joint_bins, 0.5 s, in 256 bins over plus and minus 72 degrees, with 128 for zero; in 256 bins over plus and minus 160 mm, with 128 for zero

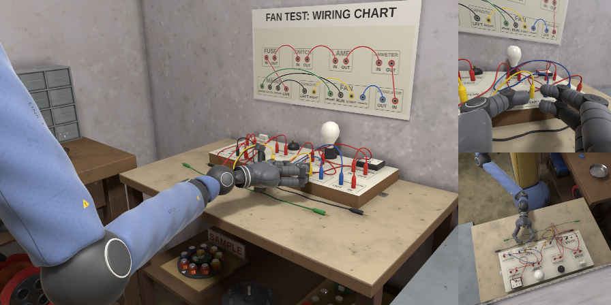R joints 6 24 -28 89 44 -19 110, 876 -405 76, 92 -37 -11, -37 -93 4, 15, tips 0 -19 159, 15 18 161, -15 19 160. Torso joints 920. Base. Camera -93 -909 496, 75 58 -32, 60 -80 -4

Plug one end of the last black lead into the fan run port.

117 144 134 155 111 102 128 50 128 123 128 128 134 128 128 133 128 127 128 128 128
